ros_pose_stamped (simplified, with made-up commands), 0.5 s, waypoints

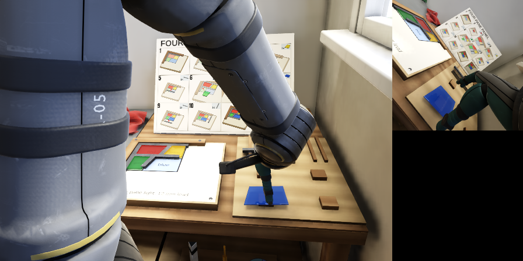R 405 -164 930, 16 -7 -98, 99 7 16, 81, tips 12 -11 103, 20 86 105, 5 88 105. Base. Camera -72 -122 1269, 88 16 -44, 14 -99 -7
pose: {position: {x: 0.4054, y: -0.1638, z: 0.9297}, orientation: {x: 0.680, y: 0.728, z: 0.028, w: 0.084}}
gripper: {position: 0.0806}
thumb: {thumb_x: 0.0123, thumb_y: -0.0106, thumb_z: 0.1031}
index: {index_x: 0.0199, index_y: 0.0857, index_z: 0.1054}
middle: {middle_x: 0.0051, middle_y: 0.0876, middle_z: 0.1050}
base: {forward: 0.0000, left: 0.0000, turn_left: 0.000}

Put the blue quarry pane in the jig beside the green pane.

pose: {position: {x: 0.4181, y: -0.1678, z: 0.8993}, orientation: {x: 0.681, y: 0.733, z: 0.004, w: 0.010}}
gripper: {position: 0.0716}
thumb: {thumb_x: 0.0123, thumb_y: -0.0016, thumb_z: 0.1041}
index: {index_x: 0.0199, index_y: 0.0826, index_z: 0.1054}
middle: {middle_x: 0.0053, middle_y: 0.0811, middle_z: 0.1050}
base: {forward: -0.0001, left: -0.0001, turn_left: 0.000}
